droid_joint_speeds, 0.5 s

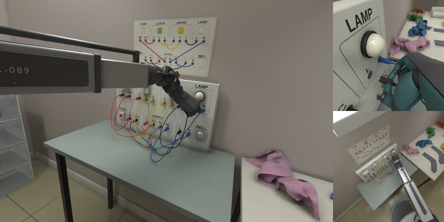R joints 2 88 139 -22 -48 91, 824 -55 982, 53 32 -79, 35 -92 -14, 0, tips 17 37 104, 19 60 104, 7 33 73, -8 29 66, -17 31 58. Torso joints 667. Base. Camera 239 -446 1191, 70 65 -29, 70 -71 8

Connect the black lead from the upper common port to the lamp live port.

[-0.03, 0.00, 0.022, -0.08, -0.05, 0.10, 1.00, 0.000, 0.000, 0.000, 0.000, 0.000, 0.000, 0.000, 0.000, 0.000, 0.000, 0.000, 0.000, 0.000, 0.000, 0.000, 0.000, 0.000, 0.000, 0.000]
